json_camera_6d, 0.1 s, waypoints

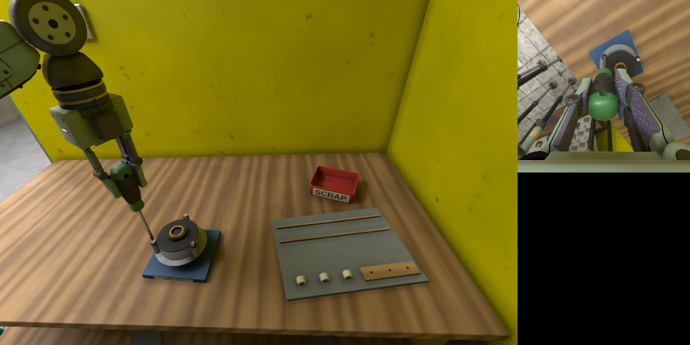R -242 16 446, 6 81 59, 57 -51 65, 31. Base. Camera 511, -6 -81 -58
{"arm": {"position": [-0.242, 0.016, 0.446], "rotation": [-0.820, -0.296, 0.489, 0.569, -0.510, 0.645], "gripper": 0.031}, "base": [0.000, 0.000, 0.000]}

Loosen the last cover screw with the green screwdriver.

{"arm": {"position": [-0.245, 0.016, 0.446], "rotation": [-0.244, -0.558, 0.793, 0.968, -0.190, 0.164], "gripper": 0.022}, "base": [0.000, 0.000, 0.000]}
